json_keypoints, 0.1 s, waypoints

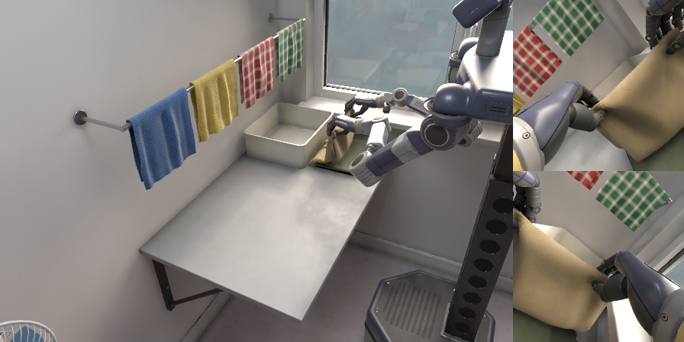R 535 -369 936, 57 6 -82, 81 11 57, 3, tips 18 44 121, 22 63 126, 5 61 125, -12 56 122, -28 57 109. L 536 -176 937, 56 -6 -82, -80 22 -56, 2, tips 16 -43 122, 17 -61 126, 4 -59 125, -12 -54 121, -28 -55 109. Base. Camera -2 1299 1808, 45 -70 -56, -86 -50 -7
{"right": {"points": [466.5, -376.1, 1034.7, 525.6, -370.3, 929.9, 543.9, -367.7, 942.8], "thumb": [18.0, 44.4, 121.2], "index": [22.0, 63.2, 126.0], "middle": [4.6, 60.6, 125.3], "ring": [-12.3, 56.2, 121.6], "little": [-28.1, 57.3, 109.3]}, "left": {"points": [468.0, -169.1, 1035.6, 526.8, -173.9, 930.6, 544.3, -178.7, 942.9], "thumb": [16.2, -43.0, 121.7], "index": [17.0, -60.9, 125.8], "middle": [3.9, -58.9, 124.8], "ring": [-11.9, -54.0, 120.7], "little": [-27.6, -55.3, 109.1]}, "base": [0.0, 0.0, 0.000]}

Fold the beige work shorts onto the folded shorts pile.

{"right": {"points": [445.8, -375.4, 1016.8, 508.3, -370.2, 914.0, 524.3, -367.9, 925.8], "thumb": [19.7, 70.3, 107.1], "index": [19.8, 41.2, 117.2], "middle": [4.9, 50.6, 120.3], "ring": [-12.2, 55.7, 121.5], "little": [-28.0, 57.3, 109.3]}, "left": {"points": [447.0, -168.1, 1016.6, 508.4, -173.0, 913.1, 524.1, -177.5, 924.6], "thumb": [19.8, -70.1, 106.8], "index": [19.5, -38.3, 116.7], "middle": [4.9, -48.9, 120.8], "ring": [-11.7, -52.0, 119.8], "little": [-27.5, -56.2, 109.1]}, "base": [-0.2, 0.0, 0.000]}
